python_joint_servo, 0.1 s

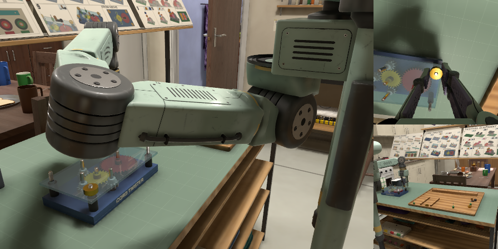R joints -67 100 75 120 73 97 -66, 624 37 82, 0 -1 -100, 18 -98 1, 26. Torso joints 600. Base. Camera 127 559 384, 44 -82 -36, -88 -47 0
arm.servo_j([-1.172, 1.745, 1.308, 2.096, 1.280, 1.701, -1.149])
arm.gripper.move(0.026)
torso.move(0.600)
base.move(0.000, 0.000, 0.000)

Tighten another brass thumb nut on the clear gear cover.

arm.servo_j([-1.167, 1.728, 1.298, 2.097, 1.290, 1.713, -0.675])
arm.gripper.move(0.022)
